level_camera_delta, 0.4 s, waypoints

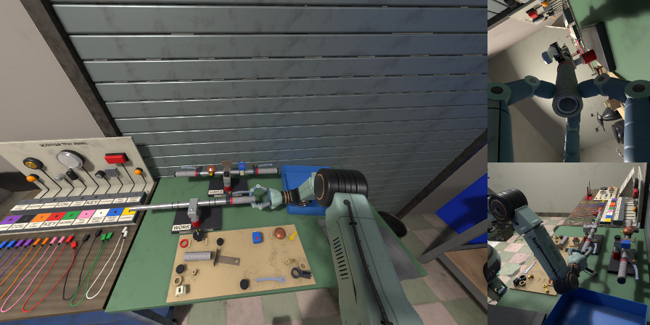R 28 626 474, -100 6 -6, 8 57 -82, 27, tips 0 -24 132, 21 7 131, -12 14 129. Base. Camera 740, 0 64 77, 100 0 0

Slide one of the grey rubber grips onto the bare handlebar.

R523480501501500498519t500492500i508508501m487504503 B500500500
